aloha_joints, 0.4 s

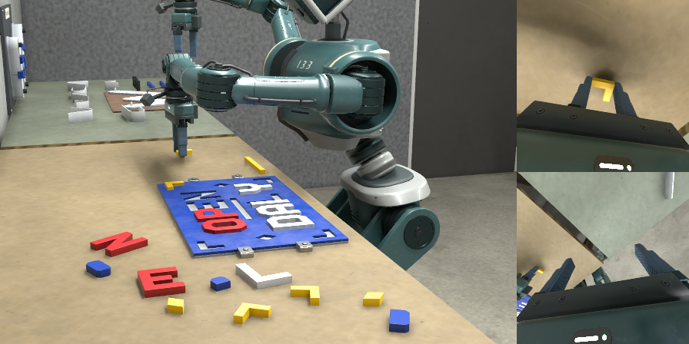R joints 21 122 -2 100 -57 103 -142, 301 -474 230, 0 0 -100, -51 -86 0, 110. L joints 93 -3 -87 85 -87 93 -88, 390 -105 29, 0 0 -100, 7 -100 0, 39. Torso joints 244. Base. Camera 683 1656 422, -26 -93 -25, -96 27 0
[1.630, -0.049, -1.515, 1.478, -1.513, 1.628, -1.540, 0.35, 0.359, 2.121, -0.039, 1.741, -0.989, 1.806, -2.483, 1.00, 0.244, 0.000, 0.000, 0.000]

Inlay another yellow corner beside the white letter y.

[1.707, -0.057, -1.448, 1.449, -1.445, 1.701, -1.547, 0.30, 0.359, 2.121, -0.039, 1.740, -0.989, 1.806, -2.483, 1.00, 0.244, 0.000, 0.000, 0.000]
